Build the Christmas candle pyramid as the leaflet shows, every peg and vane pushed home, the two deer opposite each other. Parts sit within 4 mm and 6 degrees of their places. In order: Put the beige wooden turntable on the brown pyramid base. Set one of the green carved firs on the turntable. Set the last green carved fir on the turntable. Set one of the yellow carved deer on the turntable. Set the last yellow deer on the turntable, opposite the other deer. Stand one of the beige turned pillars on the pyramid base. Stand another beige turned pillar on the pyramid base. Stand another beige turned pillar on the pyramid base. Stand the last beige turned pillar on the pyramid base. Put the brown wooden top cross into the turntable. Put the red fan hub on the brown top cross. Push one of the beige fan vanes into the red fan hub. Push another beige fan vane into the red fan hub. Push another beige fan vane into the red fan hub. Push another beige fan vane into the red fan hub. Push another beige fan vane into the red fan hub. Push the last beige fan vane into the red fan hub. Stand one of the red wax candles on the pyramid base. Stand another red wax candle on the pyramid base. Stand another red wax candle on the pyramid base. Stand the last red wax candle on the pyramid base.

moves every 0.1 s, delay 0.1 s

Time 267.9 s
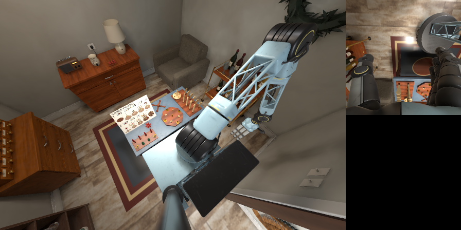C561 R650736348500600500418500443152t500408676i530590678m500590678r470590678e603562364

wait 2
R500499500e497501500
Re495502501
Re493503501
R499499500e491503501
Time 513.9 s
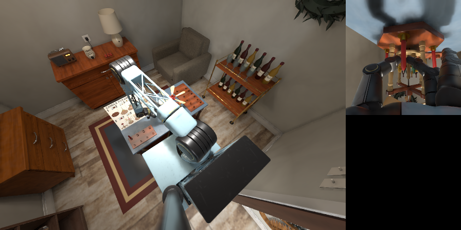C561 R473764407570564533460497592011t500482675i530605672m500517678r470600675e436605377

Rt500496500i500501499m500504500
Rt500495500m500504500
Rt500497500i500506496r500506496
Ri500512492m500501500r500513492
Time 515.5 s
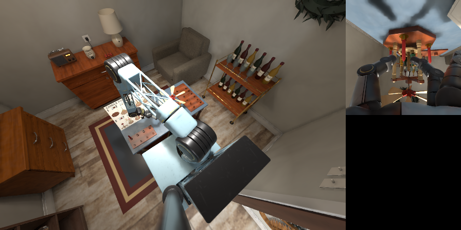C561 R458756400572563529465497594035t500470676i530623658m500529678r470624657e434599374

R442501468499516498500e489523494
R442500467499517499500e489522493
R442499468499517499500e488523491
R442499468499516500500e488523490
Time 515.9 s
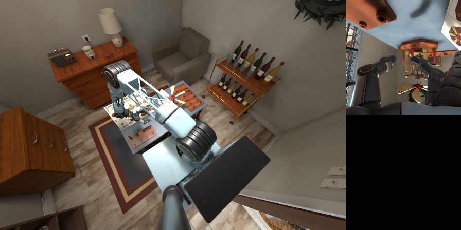C561 R435756386577562511487498599036t500470676i530625657m500529678r470625657e430606371

R442500466500516500500e488525489
R444500465500516500500e489526489
R444500465500516501500
R444500465500516501500
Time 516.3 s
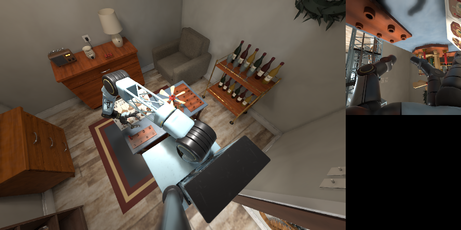C561 R412755372578563494510498600036t500470676i530625657m500529678r470625657e425616366

R444498466500516501500
R445497467500515501500
R447496470500514501500e491529484
R459499474500512501500
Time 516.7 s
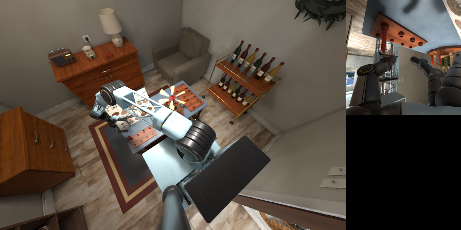C561 R389754358574564478530497595036t500470676i530625657m500529678r470625657e418626358

R474502479499509501500
R489503488499505501500
R497502495
hold
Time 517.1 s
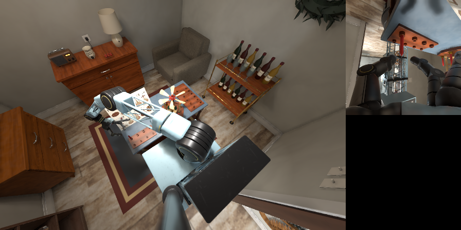C561 R379754350571564471540498592036t500470676i530625657m500529678r470625657e416634354

hold
hold
R507506496t500503500m500497500
R515514491t500505500m500495500
R523521487t500505500
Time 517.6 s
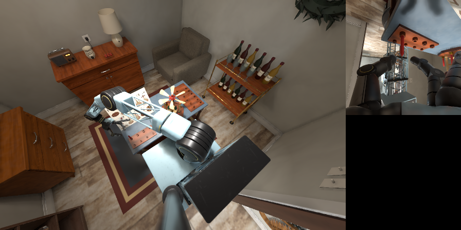C561 R379755350570565470540498591035t500470676i530625657m500528678r470625657e416634354

R526524487t500505500m500495500
R523521489t500505500m500495500
R518516491t500505500m500495500
R509508495t500505500m500495500
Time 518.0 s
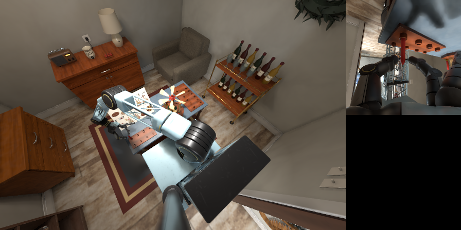C561 R389764345571564470540498591023t500476676i530625657m500522678r470625657e417634356

R504503498t500505500m500495500
Rt500505500m500495500
Rt500505500m500495500
Rt500502500m500499500
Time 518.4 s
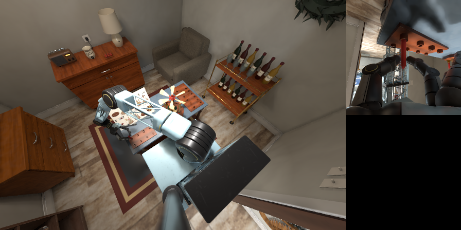C561 R392766343570565470540498591013t500481676i530625657m500517678r470625657e418634357

Rt500509496i500497503m500485494r500497502
Rt500518491i500493506m500471485r500494505
Rt500526486i500493506m500461476r500493506
Rt500525487i500492506m500462477r500492506
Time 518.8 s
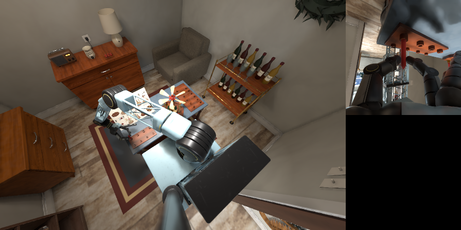C561 R392766343570565470540498591008t500483675i530623659m500515678r470622659e418634357

Ri500492506m500462478r500492506
R500498500i500492506r500492506
R500490500i500492505r500492505
R501480502i500492505r500492505e502483506
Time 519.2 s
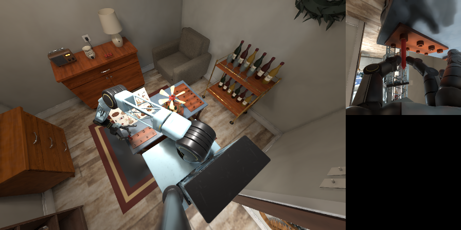C561 R392766343570565470540498591007t500484675i530613666m500514677r470613666e418633357

R508474511501502500500i500492505r500492505e508473514
R518472522502505499500i500492505r500492505
R528470534502508498500i500492504r500492504
R534468541502510498500e527466534
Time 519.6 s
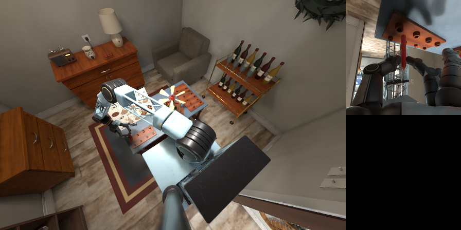C561 R395757348570565469543497590007t500484675i530604672m500514677r470603672e421623362

R538468545502510497500e532467535
R539469546503510497500i500496501r500496501e533466531
R539469545503510498500e533467528
R538467545503511498500e535466526
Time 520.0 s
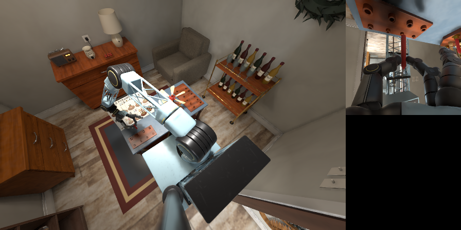C561 R410744365567564462555492583007t500484675i530597675m500514677r470597675e433608375

R538467545503511498500e535468523
R538466545503510499500e535469521
R537466543502510499500e536469518
R538465543502510499500e536471516
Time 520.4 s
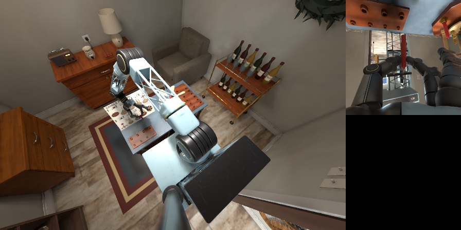C561 R425730383561565455567488573007t500484675i530594676m500514677r470594676e448594385

R538465543503510500500e537471514
R538465542503510500500e538472512
R538465542503510500500e537474510
R539466542503511500500e537477510
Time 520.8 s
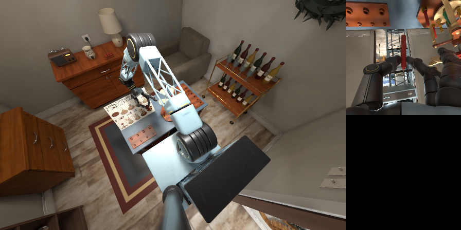C561 R441716401554568449577485562007t500484675i530594676m500514677r470594676e464581391

R540467543503511501500
R541468543502511501500
R542470543502511501500
R542473543502512501500e538490509
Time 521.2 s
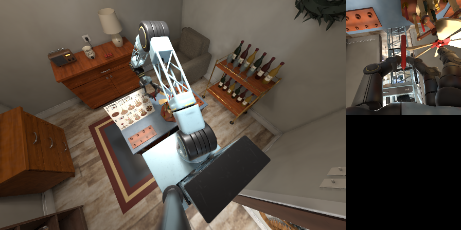C561 R457702418544570444586484548007t500484675i530594676m500514677r470594676e479572395

R545476543503513502500e539493510
R547479544503513502500e538498510
R548484543502513502500e537504511
R548488543501514502500e537510513
